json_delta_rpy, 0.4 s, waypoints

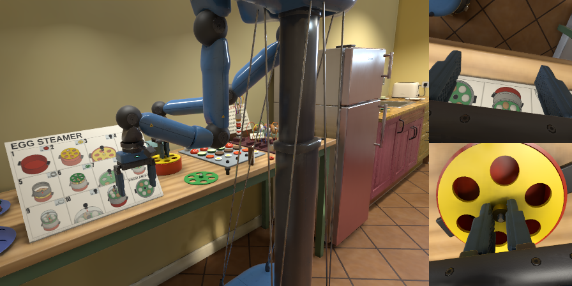R 463 232 76, 0 0 -100, 1 100 0, 19. L 121 513 107, 0 1 -100, 0 100 1, 94. Base. Camera -662 811 446, 76 -60 -25, -63 -78 -5

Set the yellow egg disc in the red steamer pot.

{"right": {"position": {"x": 1.5, "y": 0.4, "z": -13.2}, "rotation": {"roll": 0.0, "pitch": 0.0, "yaw": -1.3}, "grip": 0.42}, "left": {"position": {"x": 0.0, "y": -0.1, "z": 0.2}}, "base": {"forward": 0.1, "left": 0.0, "turn_left": 0.0}}
